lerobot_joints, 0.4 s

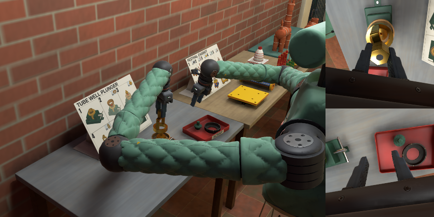R joints 42 68 -39 133 -115 98 67, 609 -373 202, 29 -7 -96, -24 -97 0, 45. L joints 80 16 -77 102 81 -102 146, 690 -136 232, 1 0 -100, 88 -48 1, 29. Torso joints 682. Camera 80 1105 1008, 38 -79 -48, -89 -45 2
{"right_j1.pos": 42.5, "right_j2.pos": 68.5, "right_j3.pos": -39.5, "right_j4.pos": 133.3, "right_j5.pos": -115.1, "right_j6.pos": 98.0, "right_j7.pos": 67.0, "right_grip.pos": 41, "left_j1.pos": 80.0, "left_j2.pos": 15.6, "left_j3.pos": -76.9, "left_j4.pos": 102.2, "left_j5.pos": 81.2, "left_j6.pos": -101.7, "left_j7.pos": 145.7, "left_grip.pos": 26, "t1.pos": 682.5}

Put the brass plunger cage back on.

{"right_j1.pos": 42.5, "right_j2.pos": 68.4, "right_j3.pos": -39.5, "right_j4.pos": 133.4, "right_j5.pos": -115.1, "right_j6.pos": 98.1, "right_j7.pos": 67.0, "right_grip.pos": 41, "left_j1.pos": 79.6, "left_j2.pos": 14.3, "left_j3.pos": -77.4, "left_j4.pos": 100.7, "left_j5.pos": 81.2, "left_j6.pos": -101.3, "left_j7.pos": 145.6, "left_grip.pos": 0, "t1.pos": 682.8}
